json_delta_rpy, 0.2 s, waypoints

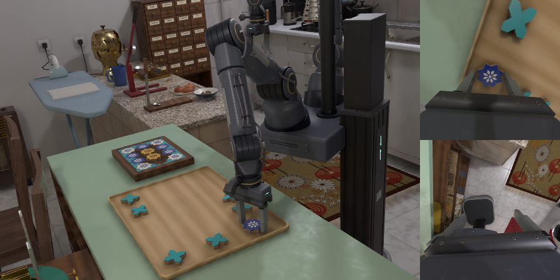R 396 -202 317, 0 0 -100, 0 -100 0, 110. L -95 603 27, -1 0 -100, 100 -6 -1, 64. Base. Camera -731 1443 694, 62 -69 -36, -77 -63 -11

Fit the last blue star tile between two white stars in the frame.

{"right": {"rotation": {"roll": 0.1, "pitch": 0.0, "yaw": 0.0}}, "left": {"position": {"x": -0.1, "y": -0.1, "z": 0.1}, "grip": 0.55}}
